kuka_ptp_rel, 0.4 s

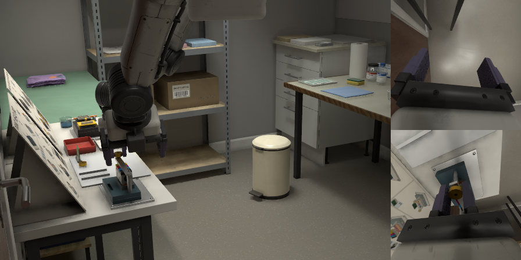R joints 28 22 -76 99 33 -85 -34, 328 -47 112, -1 0 -100, -96 -27 1, 24. L joints 15 101 -80 128 -63 15 -87, 181 394 274, 12 -54 -83, -96 -29 5, 94. Torso joints 776. Base. Camera -18 1306 601, 8 -95 -30, -100 -7 -4

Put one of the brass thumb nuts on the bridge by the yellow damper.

R: PTP_REL {A1 -1.42, A2 -0.32, A3 1.58, A4 -0.32, A5 -1.05, A6 -0.35, A7 4.51}
R: GRIP(0.7)
L: PTP_REL {A1 0.02, A2 0.06, A3 -0.05, A4 0.03, A5 0.07, A6 0.00, A7 -0.08}
